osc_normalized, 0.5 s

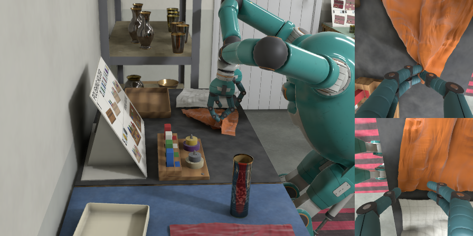R 384 -31 46, 1 0 -100, 99 11 1, 54, tips 0 -35 145, 12 35 147, -12 36 147. L 443 164 62, 15 2 -99, -98 -9 -15, 0, tips 0 19 143, 12 8 142, -12 8 143. Base. Camera 525 1621 661, 4 -92 -38, -100 -4 1

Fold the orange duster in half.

[-0.001, 0.002, -0.007, -0.001, 0.000, 0.014, 0.21, 0.000, 0.003, 0.000, 0.000, 0.002, 0.000, 0.000, -0.004, 0.000, 0.000, 0.000, 0.000, 0.000, 0.000, 0.000, 1.00, 0.000, 0.000, 0.000, 0.000, 0.000, 0.000, 0.000, 0.000, 0.000, 0.000, 0.000, 0.000]
